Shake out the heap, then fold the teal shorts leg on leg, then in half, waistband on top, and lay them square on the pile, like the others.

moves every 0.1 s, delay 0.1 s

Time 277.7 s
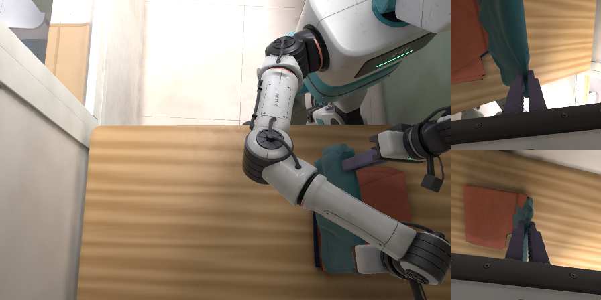C575 R573720251495600499400495495009e520674297 L571720301455589495411455496009e662682344

hold
hold
hold
hold
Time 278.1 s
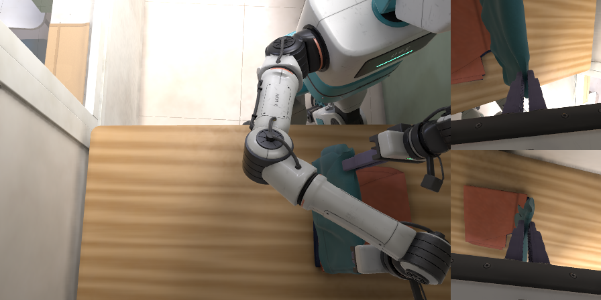C575 R573720251495600499400495495009e520674297 L571720301455589495411455496009e662682344

R496504500500500501500 L497504500500500501500
R493509499500500502500 L493509500500501502500
R490515499500501503500 L491515499500501503500
R490519499500501503500 L491519499500500503500
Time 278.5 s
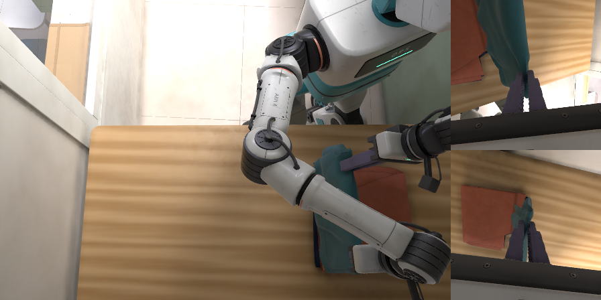C575 R571723251493600499400493496009e519675296 L569722301453588496412453497009e662685343

R492520499500500502500 L493521499500500503500
R495520499500500502500 L496521500
R500522500 L501521500
R504523501 L505521500
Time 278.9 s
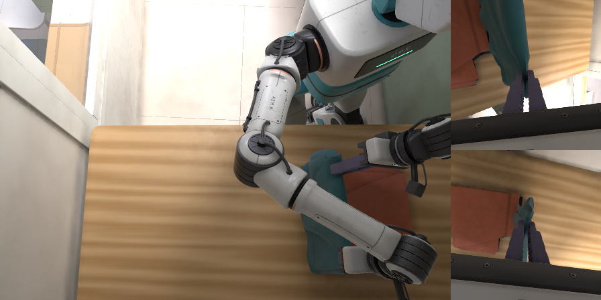C575 R568732251489599499401489497009e516679295 L566732301450587496413450497009e664690341

R508521500 L508521501
R510519500 L510520501
R514517501 L513518501500500499500
R516516501500500501500 L516515501500500498500
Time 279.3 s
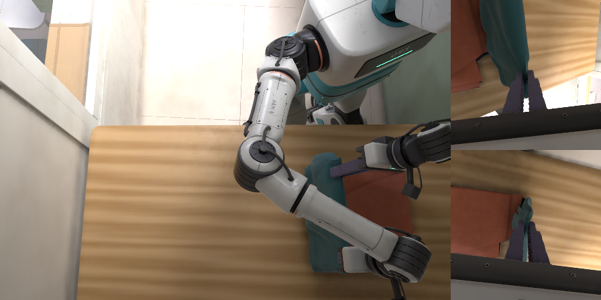C575 R572741251489599500401489497009e518682293 L570741301450587496413450497009e669695342

R519513501 L519514501500500497500
R520512501500500501500 L520513501500500497500
R520512501 L520512501501500496500
R520512501499499501500 L520511501501500496500
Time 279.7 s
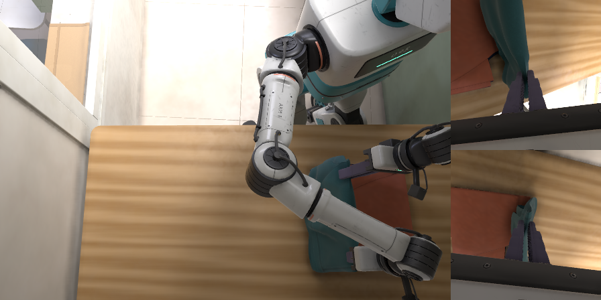C575 R580747251487599500401487497009e526683291 L578747301454589495411454497009e674696343

R520511501 L520511501500500496500
R520510501500500501500 L521511501500500496500
R520509500 L521510501501500495500
R521509501e520501499 L520509501501500495500
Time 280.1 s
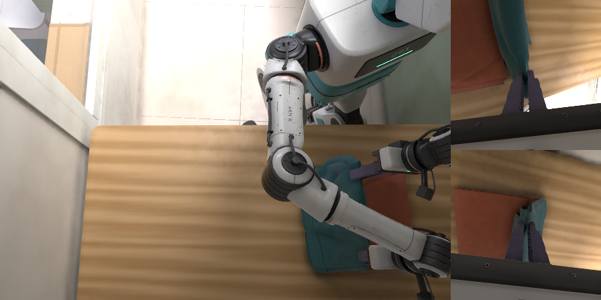C575 R589752252486599500401486497009e534685289 L587752302459591496409459497009e678697345

R517507501 L517507501500500496500
R513504500 L513504501500500497500
R507502500
L502500500
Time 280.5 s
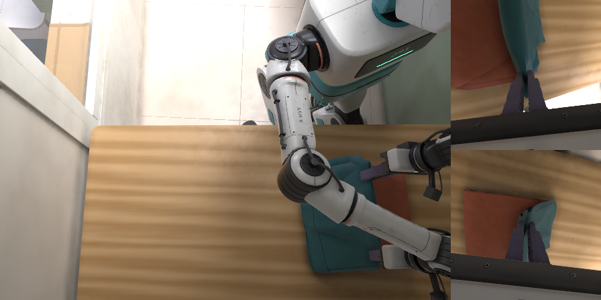C575 R596755252486599500401486497009e540685289 L594755302464593496407464497009e681697346

hold
hold
hold
R504503500 L504503500500500499500
R509507500 L509507501500500497500
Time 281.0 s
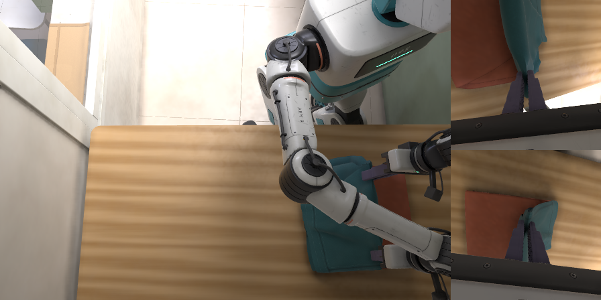C575 R596755252486599499401486497009e540686289 L594755302465593496407464497009e681697346

R515512501 L515512501500500496500
R519514501 L519515501500500494500
R520516501500500499500 L520516501500500494500
R520516500 L520516501500500494500
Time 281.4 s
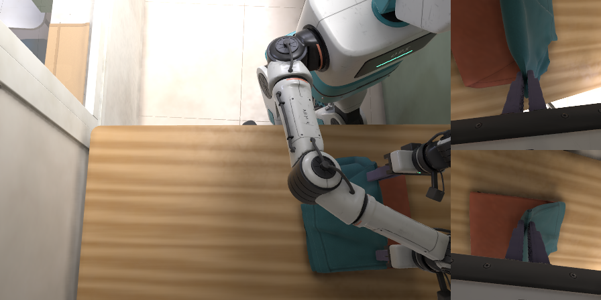C575 R603760252486599500401486497009e547689289 L601760302471596496404471497009e683697347

R520517501 L520517501501500494500
R520517501499499498500 L520517501501500493500
R519517501 L519518501500500493500
R519517500500500498500 L518518501500500494500
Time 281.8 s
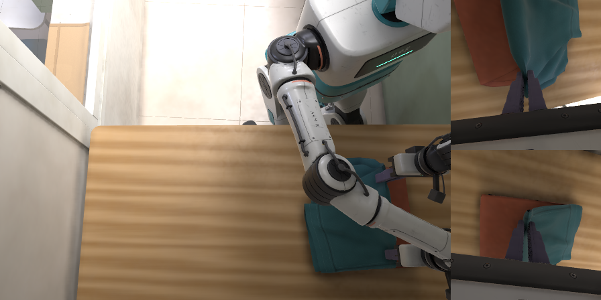C575 R611768252488599499401488496009e555694289 L610768303480598497402480497008e685699348

R519518501500500498500 L519518501500500494500
R518518501500500498500 L519518501500500494500
R518518501499500498500 L518518501500500494500
R518519501499500498500 L518519501500500495500
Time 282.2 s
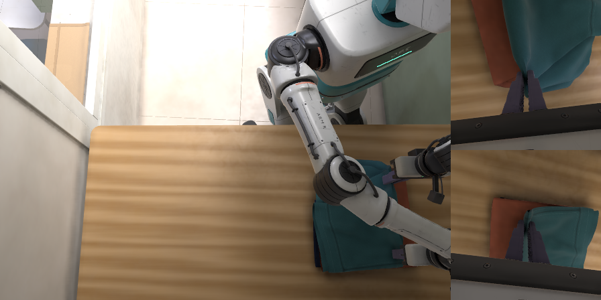C575 R619776253490600500401490497009e562699290 L617776303488599497401488497008e686700348

R518519500500500498500 L518519501500500495500
R517519500 L517518501500500495500
R514515501 L514515501
R510511500499499499500 L511511501500500498500
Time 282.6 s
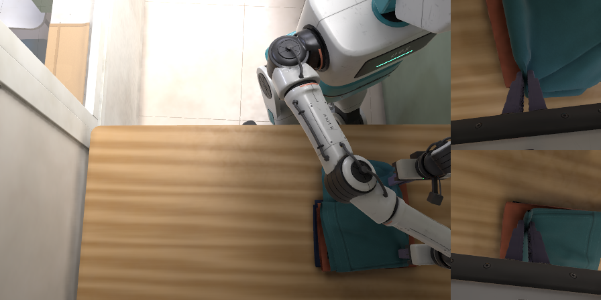C575 R627784253492600500400492497009e569705292 L625784303495600497400495497009e688703349

R506506500 L506506501
R503502500500500499500
hold
R501501500500500499500
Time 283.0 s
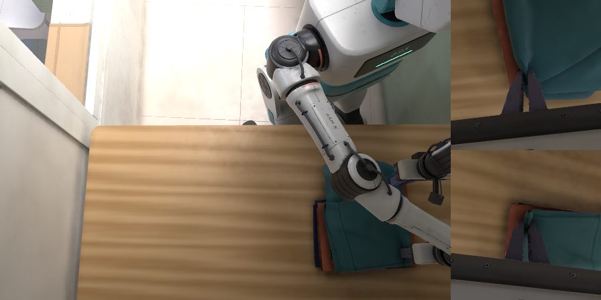C575 R628786253492600499400492496009e570706292 L626786303495600497400495497009e689703350

L502502500
hold
R501501500501500500510 L502502500501499499510
R501500500501500500509 L502501500501499498509
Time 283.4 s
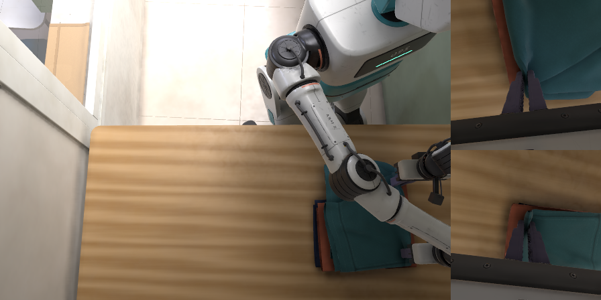C575 R628786253493600499400493497009e570706292 L626786303495600497400495497009e689703350

R502499500500500499519 L502500500500500498519
R503498500 L501498500
R503498500500500500523 L502498500500500500519
R504499500 L504498500
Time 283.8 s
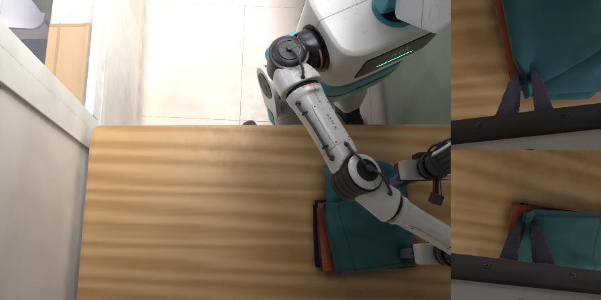C575 R629785253493600500400493497018e570706292 L627785303497600497400497497019e689703349

R505500500500500500522 L505499500500500500517
R505500500 L505499500
R505499500 L506499500
R505499500 L506499500
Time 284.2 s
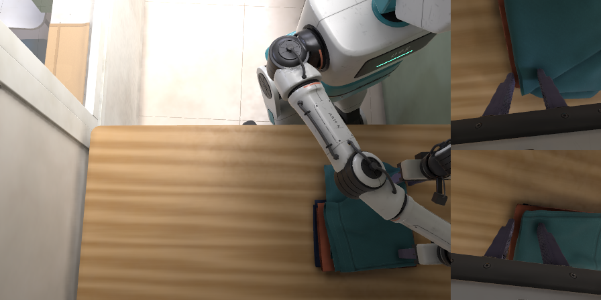C575 R631785253493600500400493497046e574707294 L629785303497600497400497497046e690703351

R505499500 L505499500
R504498500 L503497500
R502495501 L502494500
R501489500 L501490500
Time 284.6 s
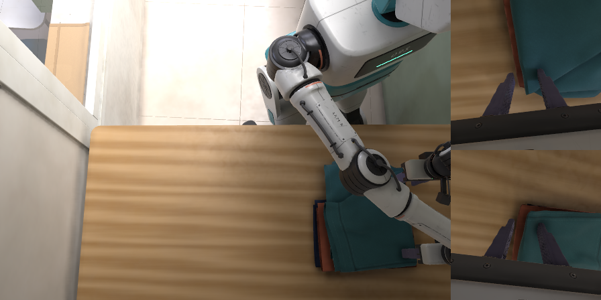C575 R633784253493600500400493497046e576707295 L631784303497600497400497497046e691702351

R500485499 L500485500
R500480500 L500480501
R499477500 L500477501
R500479500 L500479500
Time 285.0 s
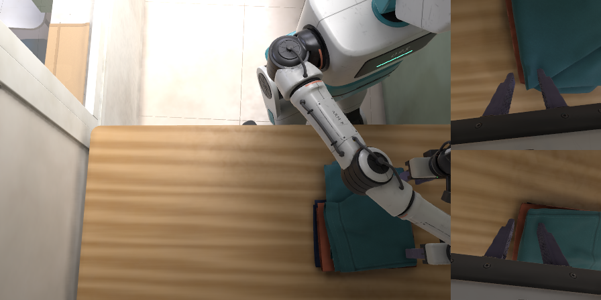C575 R633777253493600500400493497046e576703295 L632777304497600497400497497046e692698352

R500484500 L500484499
R500491500 L500491500
hold
hold
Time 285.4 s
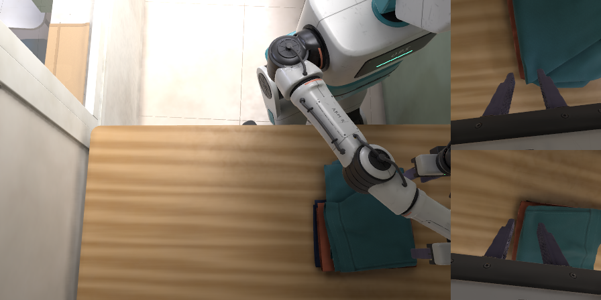C575 R633771253493600500400493497046e576701296 L632771304497600497400497497046e692696353

hold
R496495501500501499506 L499497500500500500505
R490488501500501498520 L498493500500500500513
R482481501500502498500 L496489501
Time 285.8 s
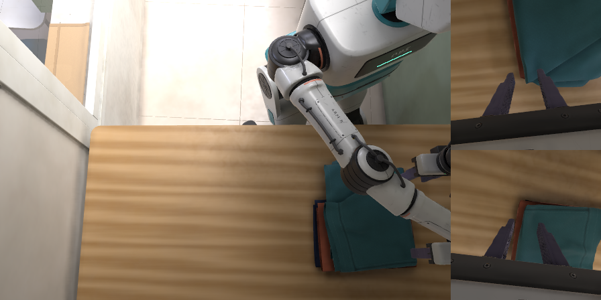C575 R632769253494600500400494497047e574700295 L632770304497600497400497497046e692696353

R476478502500503497522 L495487502500500500522
R473478503501503497500 L495486502
R470479504501503497509 L495486502500500500513
R467482505501504497500e457483495 L495487502
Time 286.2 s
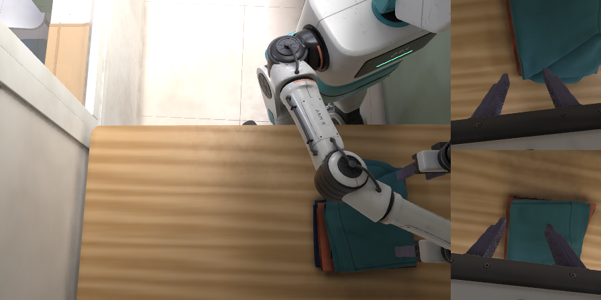C575 R621760254498600500400498501087e558692290 L629764304497600497400497497076e691693353

R464484505500505498506 L494488502500500500508
R461485506500506498500 L493489502
R458486507501506498507 L493490502501500500505
R454487509501506499500 L493490502501501501500
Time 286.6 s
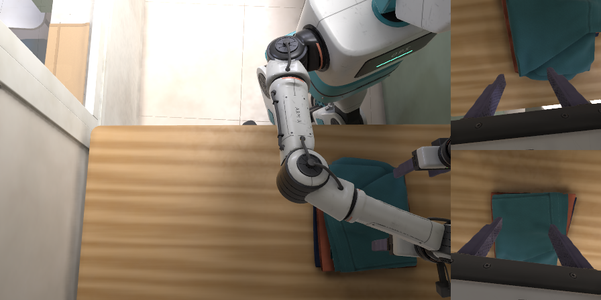C575 R603752257503600499401503510101e533685290 L626758305497600497400497497089e689690352

R452487510500506499506 L493491502500502501506
R451489511500507499500 L493491503500503501500
R450490512501507499507 L491491503501503501505
R450493512501506499500 L491492503501503501500
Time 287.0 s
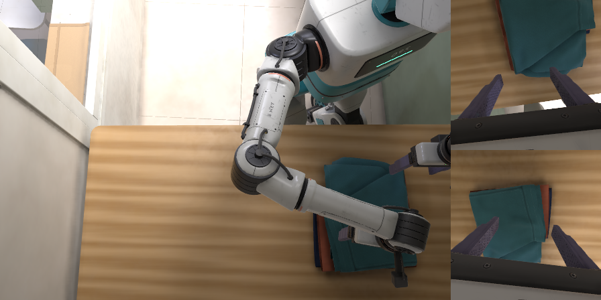C575 R582747262505600498402506520114e510685295 L623754307495600498400495500100e687688352

R451495513501506499503 L491493503501503501505
R453497514501506499500 L491492503500502501500
R455499514500506499503 L490492503500502501505
R455500515500506499500 L490493504501503501500
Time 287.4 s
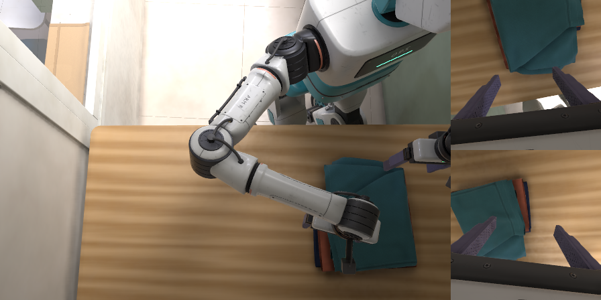C575 R561746268508600497405509529120e490691305 L619751308493600499400493504110e685687351

R456500516500505499500 L490493503501503501505
R456500517500505500500 L489494503500503501500
R457500519500505500505 L489494504500502501505
R457500520500505499500 L488495504501502501500e494495499
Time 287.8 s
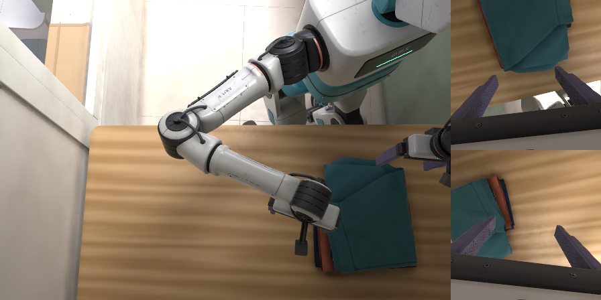C575 R542746276510599495408511536125e475701318 L614748310492600500401492508120e683686350

R457500521500505499500 L488495504501503501506
R457500522500505499500 L488496504500503501500
R459500523500505499503 L488496504500502501500
R467500519501504500500e491527525 L490498503501502501500
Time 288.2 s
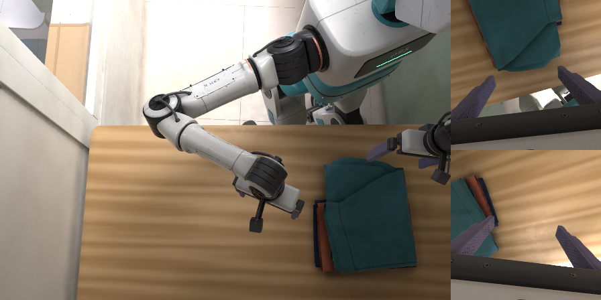C575 R524746286513599493411514543128e466716334 L609746311490600501401490512126e680684349

R476500513501503500500e496518516 L493499502
R487500506 L497500501500501501500
R495500503501501501500
hold
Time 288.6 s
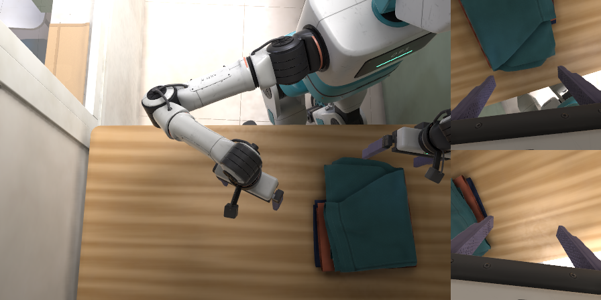C575 R518746290513599493412514546128e465721338 L607746312490599501402489514126e679684349

hold
hold
hold
hold
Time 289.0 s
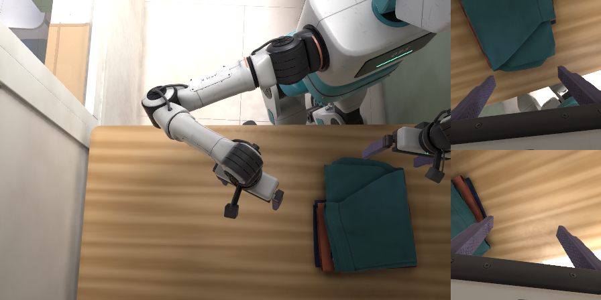C575 R518746290512599494412514546128e465721338 L607746312489599501402489514126e679684349

hold
hold
hold
hold
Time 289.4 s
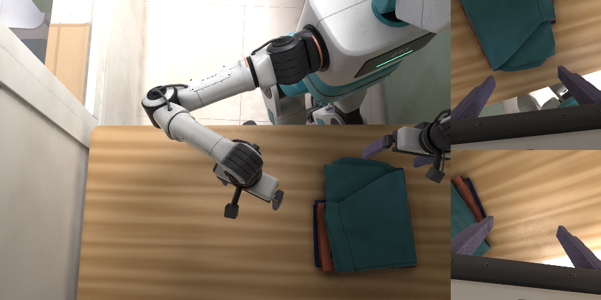C575 R518746290512599494412514546128e465721338 L607746312489599501402489514126e679684349

hold
hold
hold
hold
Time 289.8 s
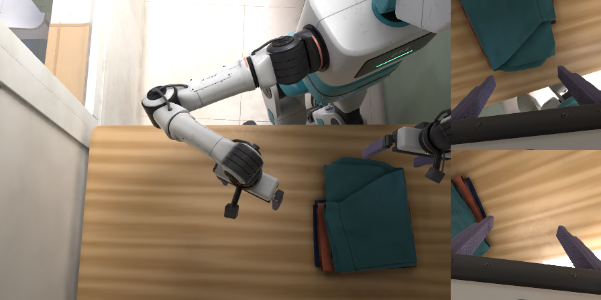C575 R518746290512599494412514546128e465721338 L607746312489599501402489514126e679684349

done
